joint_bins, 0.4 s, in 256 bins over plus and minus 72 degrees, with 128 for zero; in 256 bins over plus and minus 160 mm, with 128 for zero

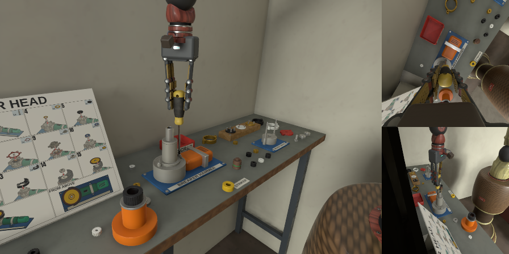R joints 15 11 27 87 0 55 60, 589 -147 232, -1 1 -100, -97 -25 0, 31. Torso joints 262. Camera 212 401 411, 49 -80 -36, -85 -53 3

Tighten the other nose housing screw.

128 128 128 128 128 128 217 42 128
